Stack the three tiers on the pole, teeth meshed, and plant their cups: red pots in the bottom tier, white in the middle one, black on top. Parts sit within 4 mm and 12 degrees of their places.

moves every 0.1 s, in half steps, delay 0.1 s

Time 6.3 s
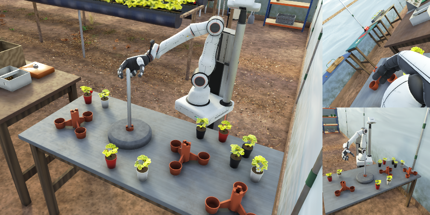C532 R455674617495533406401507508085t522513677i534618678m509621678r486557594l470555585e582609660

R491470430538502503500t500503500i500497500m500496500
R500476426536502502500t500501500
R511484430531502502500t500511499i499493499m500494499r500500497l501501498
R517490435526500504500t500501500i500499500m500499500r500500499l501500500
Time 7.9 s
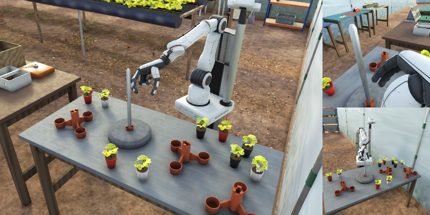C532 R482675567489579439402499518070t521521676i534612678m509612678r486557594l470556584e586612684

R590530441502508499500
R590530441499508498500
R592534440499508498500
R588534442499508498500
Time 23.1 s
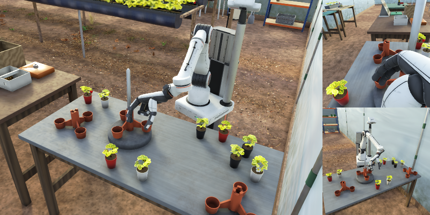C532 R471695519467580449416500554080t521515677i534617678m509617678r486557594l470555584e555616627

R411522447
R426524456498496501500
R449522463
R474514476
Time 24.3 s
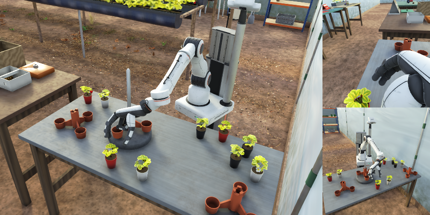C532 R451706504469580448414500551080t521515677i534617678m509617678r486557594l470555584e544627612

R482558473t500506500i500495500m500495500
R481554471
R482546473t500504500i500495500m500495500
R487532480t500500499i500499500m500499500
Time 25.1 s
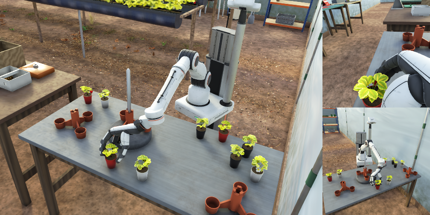C532 R445724494469579448414500551065t521523676i533610678m509610678r486557593l470555584e538640601

Rt500502500i500496500m500498500r500499500l500500501
Rt500504500i500495500m500496500l500500501
Rt500503501i500496501m500496501r500500501
Ri500495500m500496500
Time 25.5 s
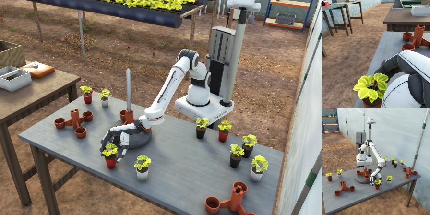C532 R445724494469579448414500551059t521526676i534605678m509607678r486557593l470555584e538640601

Rt500504500i500494500m500495500
Rt500499500i500498500m500495500
Rm500495500
Rt500501500i500498500m501500500
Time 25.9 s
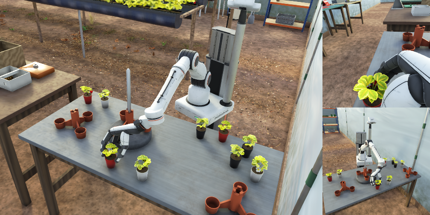C532 R445724494469579448414500551052t521528677i534601679m509601678r486557594l470555585e538640601

Rt500507499i500496499m500500499r500500499l500500499
Rt500511499i499494499m500498499r500500496l501500496
Rt500511498
Ri499494499m500496499r500500496l501501496
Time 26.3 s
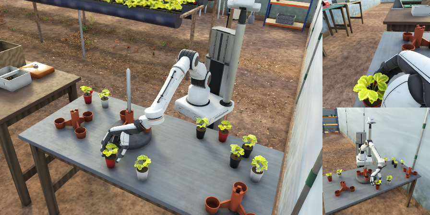C532 R445724494469579448414500551050t521529677i534600678m509601678r486557592l470555583e538640601

Rt501509499r500500496l501501496
Rr500500496
Rr500501496l500501497
R501494502r500501496l500501497
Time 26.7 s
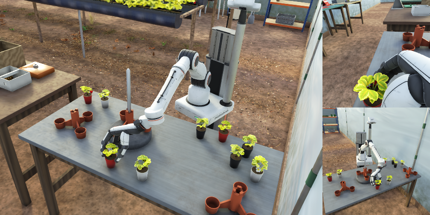C532 R445724494469579448414500551049t521529677i534600678m509600677r486557586l470557578e538640601

R501476502
R501454502t502510498r500501496l500501497
R499428503500498500500
R495410502500494500500
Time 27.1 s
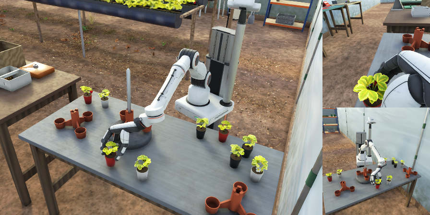C532 R445720494469579448414500551049t521529677i534599678m509600677r486558583l470558575e539639602

R488396503500486500500r499502498l500501498
R485394505500480500500
R483390505500476500500
R480392509499472498500r500502499
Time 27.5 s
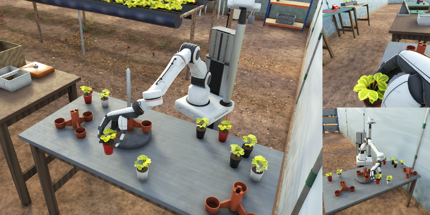C532 R443699494474580446410499543049t521529676i534599678m509600677r486559580l469559572e539632608

R478398514497468499500
R473402518497464499500
R476412524500464500500
R478424525498464501500
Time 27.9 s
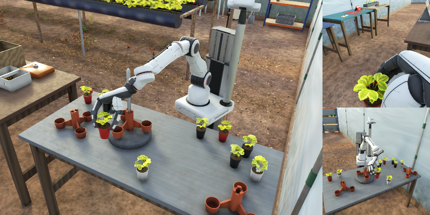C532 R439677496488580441402500520049t521529676i534599678m509600677r486561579l469559572e538626617

R482440530497466499500
R482450534497466499500
R488464538497466499500
R492476541497466499500
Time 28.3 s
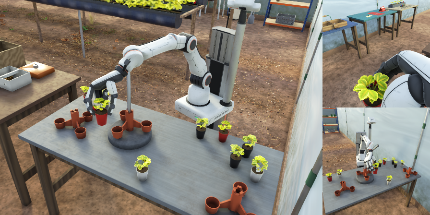C532 R436663502504580440400500494049t521529676i534599678m509600677r486561579l469559572e534624624

R495488548500466500500
R500502555499466498500
R506520559499464498500
R510534563497462499500
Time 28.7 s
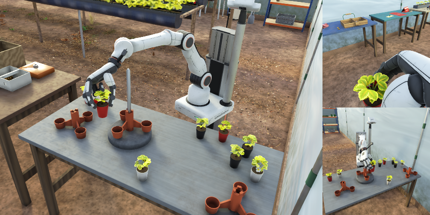C532 R436660511519580443405500469049t521529676i534599678m509600677r486561579l469559572e531622630

R517550564497464499500
R521566567499466498500
R525580561501468497500
R525586557500472496500
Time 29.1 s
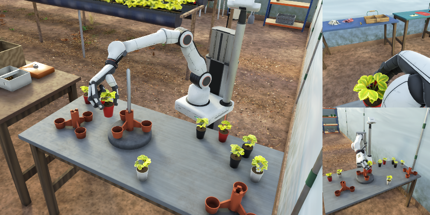C532 R440671525533580449417499444049t521529676i534599678m509600677r486561579l469559572e530621637

R523592547501478497500
R520586535501484497500
R516572521501488497500
R507552512
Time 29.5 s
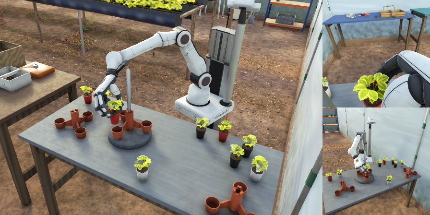C532 R445692536542579456428499430049t521529676i534599678m509600677r486561579l469559572e526622639

R504526505
hold
hold
hold
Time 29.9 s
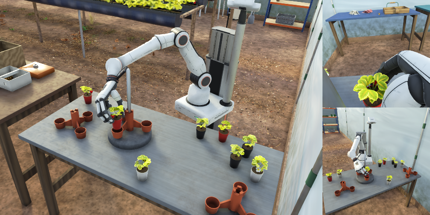C532 R445697537543579457429500429049t521529676i534599678m509600677r486561579l469559572e525622639

hold
hold
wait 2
R503512501
R501528502
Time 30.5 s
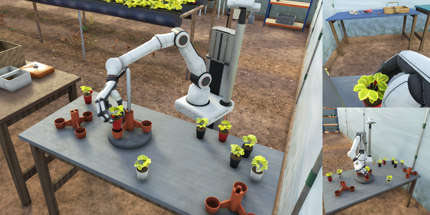C532 R445697537543579457429500429049t521529676i534599678m509600677r486561579l469559572e525622639

R501540502
R502542504
R502536504
R501526502
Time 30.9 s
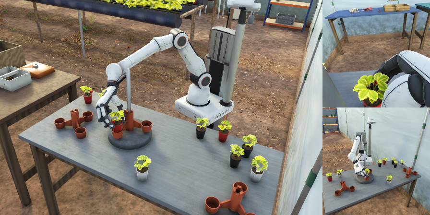C532 R445706537543579457430500429049t521529676i534599678m509600677r486561579l469559572e524624638

R501512502
hold
hold
hold
Rt502507499i500495499m500497499
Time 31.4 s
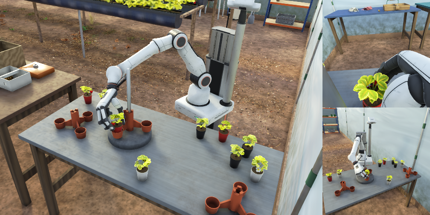C532 R445709537543579457429500429049t521529676i534599678m509600677r486561579l469559572e523624637

Rt501502500i500498500m500499500
Rt500499500i500501500m500501500
Ri500502500m500502500
Rt500499500i500502500m500502500
Rt500498500i500503500m500503500
Rt500495500i500507500m500506500r500499502l500499502
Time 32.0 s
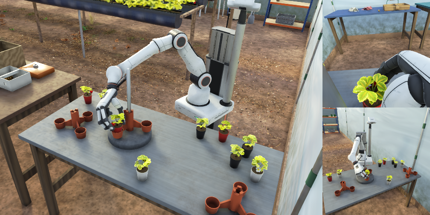C532 R445709537543579457429500429054t521527677i534602678m509602678r486561579l469559572e523624637

R503500501
Rt500499500r500497509l500499506
Rr500498506l502496506
Rr500496506l501498508
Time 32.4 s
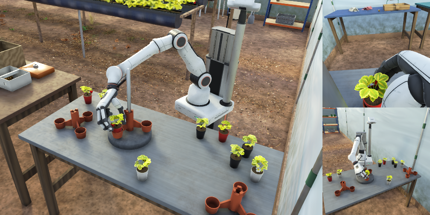C532 R445709537543579457429500429064t521523677i534608678m509608678r486559583l468558575e523624637

Rr500498505
Rl500501504
Rr500500503
Rr500501502l501500502
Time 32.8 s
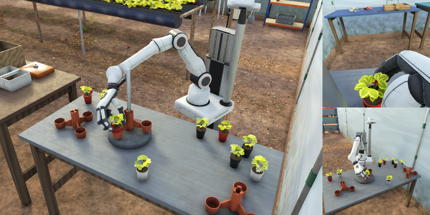C532 R445709537543579457429500429063t521524677i534608678m509608678r486556591l469556583e523624637

R497496503t500498500i500502499m500502500r500501502l501499501
R487486515
R475474528m500502500
R461464546500502500500
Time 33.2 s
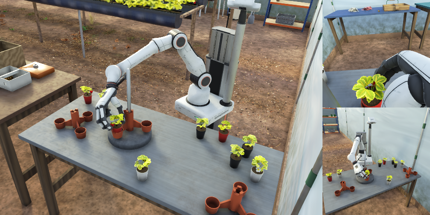C532 R442706540543579457429500429066t521523677i534610678m509610678r486557593l470555584e522625638

R452460560500504500500t500497500i500502500m500503500
R449466577500510500500t500493500i500507500m500507500
R451474592499518498500
R458482597497524499500
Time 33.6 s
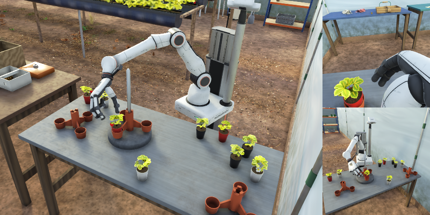C532 R433700553540579454425500434075t521519677i534615678m509615678r486557593l470555584e521624643

R460486598497526499500
R461492600499528498500
R461494600500530500500
R463492599500530500500
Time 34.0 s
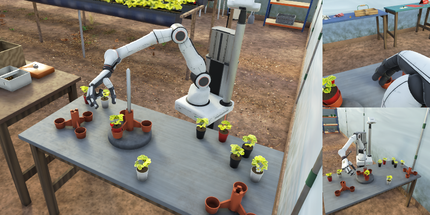C532 R423698574531578445413500451080t521516677i534617678m509617678r486557593l470555584e525620651

R463490599500530500500
R462492598499528498500
R462492598500528500500
R462494598500528500500
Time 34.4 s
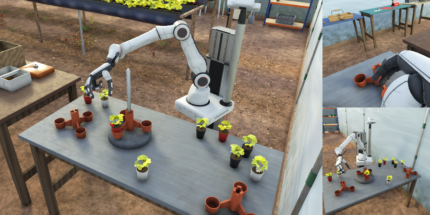C532 R412696598517577438403500474080t521516677i534617678m509617678r486557593l470555584e529617659

R461492596500530500500
R463494595500530500500
R464496597500530500500
R461498596500530500500
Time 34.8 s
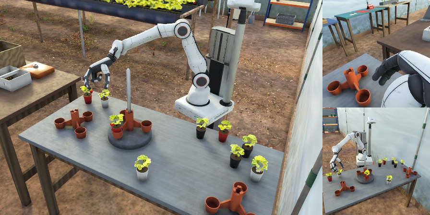C532 R404695617504576435400500494080t521516677i534617678m509617678r486557593l470555584e531616663

R461500596498530501500
R463506595498530501500
R464510592501530502500
R463516590501530502500
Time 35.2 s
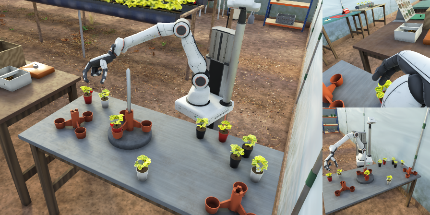C532 R394695638490574434401501516080t521516677i534617678m509617678r486557593l470555584e531616667

R466522581498528501500
R470526557498522501500
R477524532501514502500
R488514512
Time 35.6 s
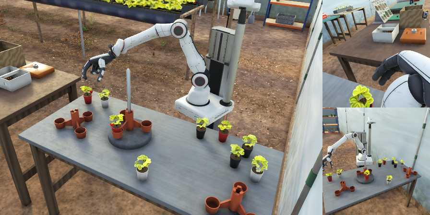C532 R386701654477573436406501534080t521516677i534617678m509617678r486557593l470555584e527618670

hold
hold
hold
hold
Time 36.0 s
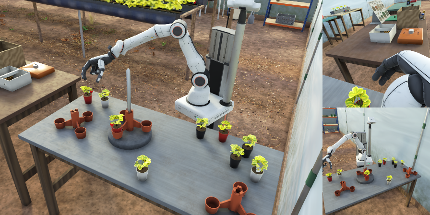C532 R385702655477574437406500535080t521516677i534617678m509617678r486557593l470555584e526619670

hold
R504498498
hold
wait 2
R499520492
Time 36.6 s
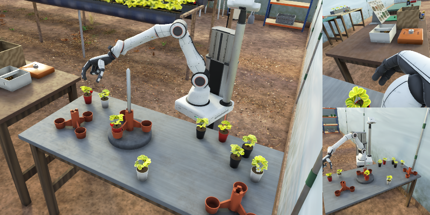C532 R385702654476574437406500535080t521516677i534617678m509617678r486557593l470555584e526619670

R495542483
R492556473
R491560469t500505500i499497500m500497500
R490560463t500507500i499495500m500495500
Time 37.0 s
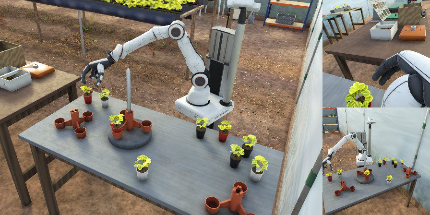C532 R384710651477574437406500534080t521516677i534617678m509617678r486557593l470555584e523621670

R487556460500502500500i500495500
R488546462t500504500i500495500m500495500
R491534469t500501500i500499500m500499500
R497516484t500504500i500498501m500498500r500501498l500500498
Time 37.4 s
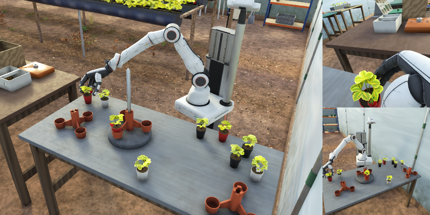C532 R381722643477574437406501535068t521523677i534612678m509612678r486557593l470555584e516625667

Rt500499500i500500501m500499500r500500501l500500501
Rt500503500i500498500m500497500r499500500l500500499
Rt500499500m500499500r500500502l500500501
hold
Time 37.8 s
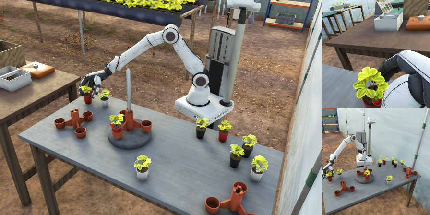C532 R380725641476574437406500535064t521525677i534610678m509609678r486557593l470555584e515626667

hold
hold
R501496502
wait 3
Rt500505500i500495500m500495500
hold
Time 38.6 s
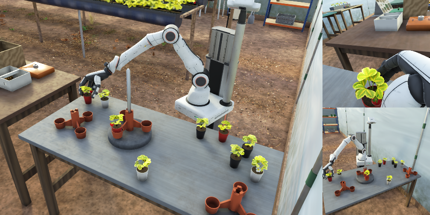C532 R380724641476574437406500535064t521524677i533609678m509609678r486557594l469555584e515626667

hold
Rt500504500i500496500m500495500
Rt500504500i500496500
Rt500504500i500496500m500495500
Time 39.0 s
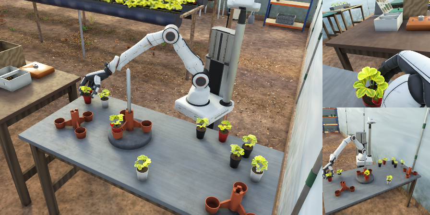C532 R380724641476574437406500535054t521529677i533604678m509604678r486557594l469555584e515626667

Rt500501500i500501500m500499500
Rt500505499i500499500m500499499r500500498l501500499
Rt500509498i500497499m500497499r500500496l501501496
hold
Rt500509499i499495500m500495499r500500496l501501496
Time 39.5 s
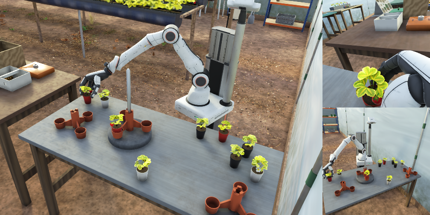C532 R380724641476574437406500535050t521531676i534602678m509602678r486557591l470556582e515626667

Rt501508499i499495500r499500496l501501496
Rr499500496
Rr500501496l500501497
Ri500496499r500501496l500501497
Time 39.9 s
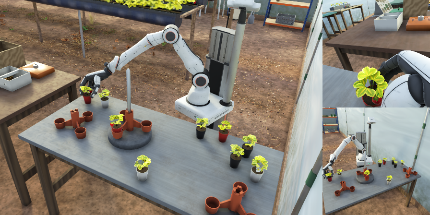C532 R380724641476574437406500535050t521531677i533602678m509601678r486557586l470557578e515626667

R502486499
R502466499r500501496l500501497
R507438495
R514414487
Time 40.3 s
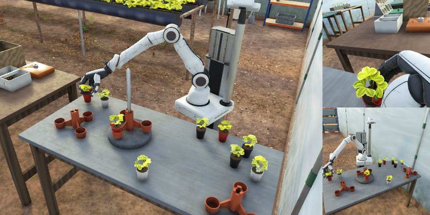C532 R380720641476574437406500535050t521531677i534602678m509601678r486558582l469559574e516625667

R523404477r499502498l500501499
R532402464
R542408455500500500500
R548408450
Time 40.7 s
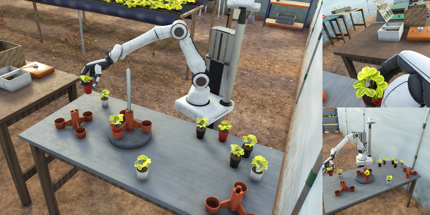C532 R385700635476574437407500536050t521531677i534602678m509601678r486560580l469560573e527618664

R553416446500500500500
R558422444502502499500
R563428439
R567434438499502498500
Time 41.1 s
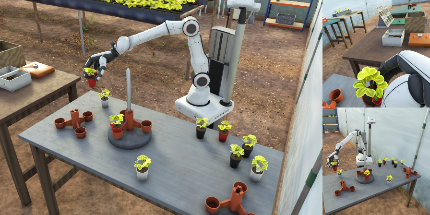C532 R397682623474574438408499538050t521531677i534602678m509601678r486560580l469560573e543611661

R572442435499504498500
R576454434
R580466430499502498500
R578484435501504497500
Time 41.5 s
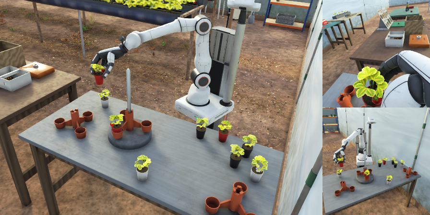C532 R413670609472574438409499541050t521531677i534602678m509601678r486560580l469560573e559608660

R578498435501504497500
R576512438499504498500
R572526440499504498500
R571536443
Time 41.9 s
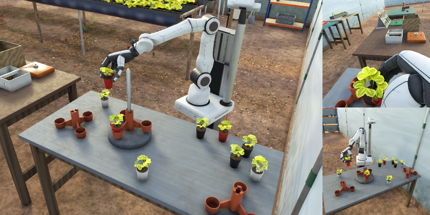C532 R429671596469573440411499545050t521531677i534602678m509601678r486560580l469560573e572608663

R569548443500502500500
R568560446
R562566448499502498500
R554574454
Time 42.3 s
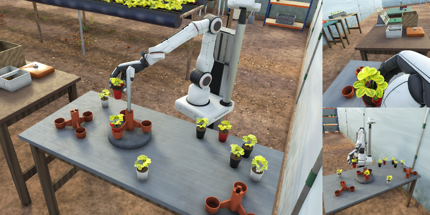C532 R443682584467573441412499548050t521531677i534602678m509601678r486560580l469560573e576608667

R542570466
R524556481499500498500
R512536493
hold
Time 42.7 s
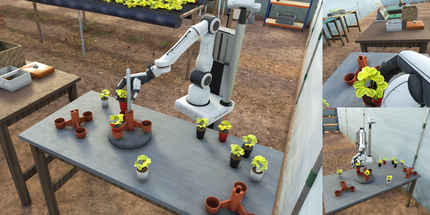C532 R451696578467574441413499549050t521531677i534602678m509601678r486560580l469560573e572608665

R501500502
hold
hold
hold
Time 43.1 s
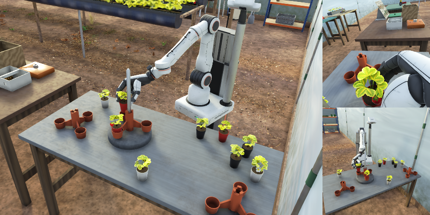C532 R451697578467574441413500548050t521531677i534602678m509601678r486560580l469560573e572608665

hold
R499500503
hold
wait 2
R502514504
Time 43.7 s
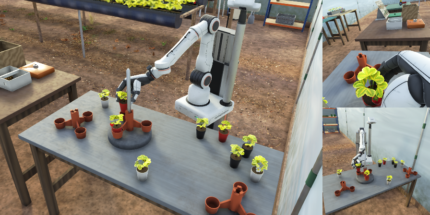C532 R451697578467574441413500548050t521531677i534602678m509601678r486560580l469560573e572608665

R502530505
R502540504
R501540502
R501534502
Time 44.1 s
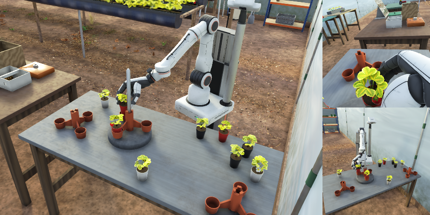C532 R451704578467574441412500548050t521531677i534602678m509601678r486560580l469560573e569607662

R503530501
hold
R501504502
hold
